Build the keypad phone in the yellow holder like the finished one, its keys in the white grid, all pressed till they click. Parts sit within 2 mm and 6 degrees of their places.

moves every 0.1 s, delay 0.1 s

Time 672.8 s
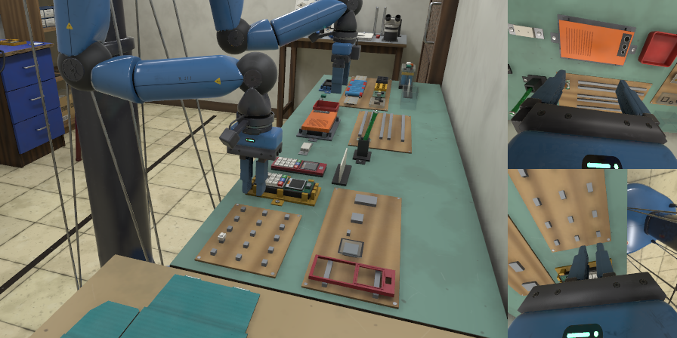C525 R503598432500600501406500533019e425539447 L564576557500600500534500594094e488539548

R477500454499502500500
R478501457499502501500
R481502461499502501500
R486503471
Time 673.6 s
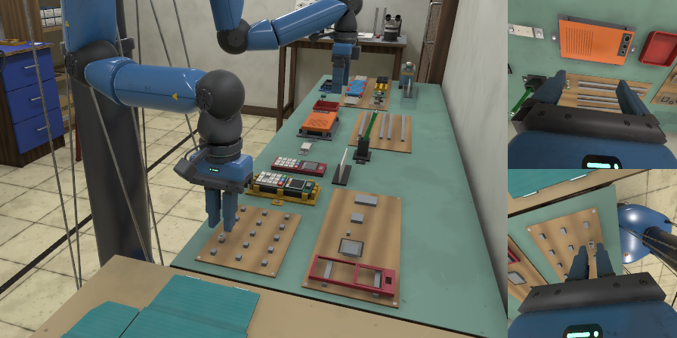C525 R490600405500600500407500536019e426539453 L565576557500600500534500594094e488539548

hold
hold
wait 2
R500506501
R500511501
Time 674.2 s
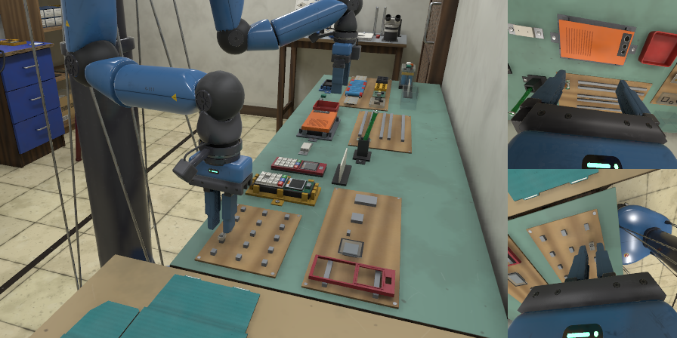C525 R490600405500600500407500536019e426539453 L565576557500600500534500594094e488539548

R500510500
R501507499
hold
R500500500
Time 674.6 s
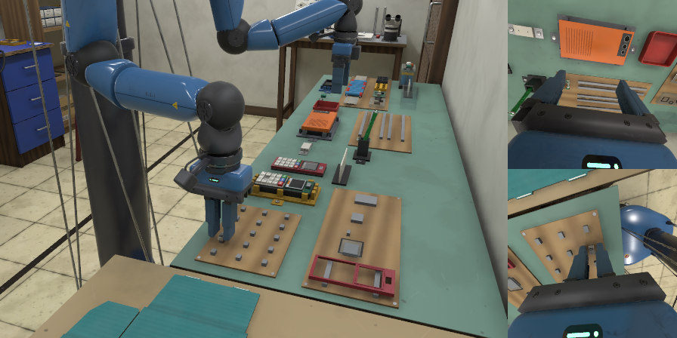C525 R490605405500600500407500536019e426539452 L565576557500600500534500594094e488539548

R500499500500500499490
hold
R500500500500500500500
hold
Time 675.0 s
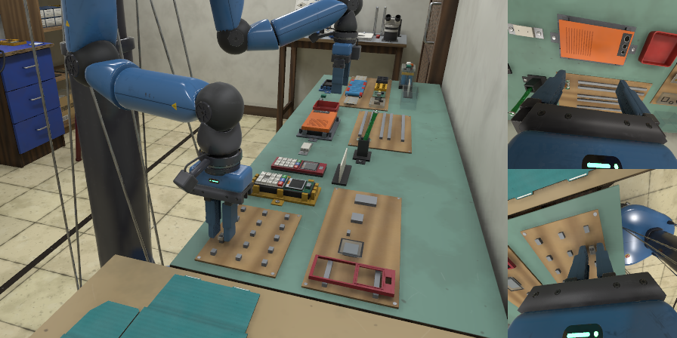C525 R490605405500600500407500536019e426539452 L565576557500600500534500594094e488539548

hold
hold
R500500500500500500497
hold
